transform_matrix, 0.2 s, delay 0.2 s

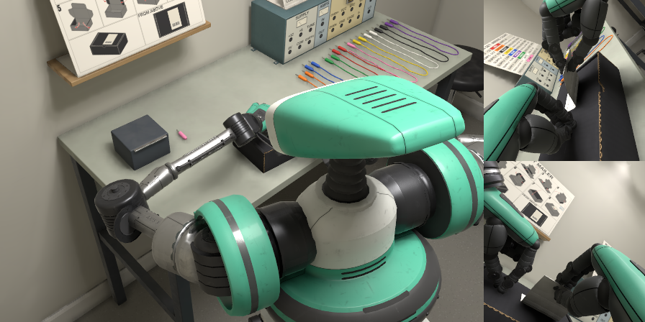R 517 -184 981, 80 21 -57, 55 14 82, 0, tips 15 41 124, 24 52 126, 7 52 125, -10 43 56, -22 42 51. L 539 -97 935, 39 -20 -90, -46 80 -38, 0, tips 14 -46 122, 24 -51 125, 6 -53 125, -10 -43 56, -22 -42 51. Base. Camera -447 402 1862, 67 -29 -68, -40 -92 0
right matrix: -0.253 0.547 0.798 0.517 0.967 0.142 0.209 -0.184 0.001 0.825 -0.565 0.981; gripper: 0.000; thumb: 0.015 0.041 0.124; index: 0.024 0.052 0.126; middle: 0.007 0.052 0.125; ring: -0.010 0.043 0.056; little: -0.022 0.042 0.051
left matrix: -0.795 -0.463 0.393 0.539 -0.565 0.801 -0.199 -0.097 -0.223 -0.380 -0.898 0.935; gripper: 0.000; thumb: 0.014 -0.046 0.122; index: 0.024 -0.051 0.125; middle: 0.006 -0.053 0.125; ring: -0.010 -0.043 0.056; little: -0.022 -0.042 0.051
base: 0.000 0.000 0.000

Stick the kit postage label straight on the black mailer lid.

right matrix: -0.253 0.631 0.733 0.524 0.968 0.161 0.195 -0.183 0.005 0.759 -0.652 0.988; thumb: 0.015 0.053 0.119; index: 0.022 0.046 0.124; middle: 0.006 0.046 0.122; ring: -0.010 0.042 0.057; little: -0.022 0.041 0.051
left matrix: -0.796 -0.471 0.380 0.540 -0.563 0.807 -0.180 -0.096 -0.222 -0.357 -0.907 0.919; thumb: 0.016 -0.054 0.119; index: 0.022 -0.044 0.123; middle: 0.006 -0.046 0.122
